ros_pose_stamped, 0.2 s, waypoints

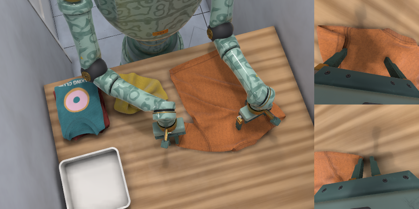R 529 -57 22, 38 6 -92, -10 -99 -11, 20. L 528 261 16, 20 4 -98, 23 -97 0, 110. Base. Camera 697 -149 1302, -24 6 -97, 26 96 -1
right_pose: {position: {x: 0.5293, y: -0.0569, z: 0.0217}, orientation: {x: -0.978, y: 0.062, z: -0.192, w: 0.045}}
right_gripper: {position: 0.0200}
left_pose: {position: {x: 0.5284, y: 0.2614, z: 0.0159}, orientation: {x: -0.988, y: -0.115, z: -0.103, w: 0.010}}
left_gripper: {position: 0.1096}
base: {forward: 0.0000, left: 0.0000, turn_left: 0.000}

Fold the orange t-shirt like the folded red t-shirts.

right_pose: {position: {x: 0.5277, y: -0.0529, z: 0.0274}, orientation: {x: -0.979, y: 0.086, z: -0.183, w: 0.033}}
right_gripper: {position: 0.0280}
left_pose: {position: {x: 0.5279, y: 0.2616, z: 0.0124}, orientation: {x: -0.988, y: -0.116, z: -0.102, w: 0.007}}
left_gripper: {position: 0.1100}
base: {forward: 0.0000, left: 0.0001, turn_left: 0.000}
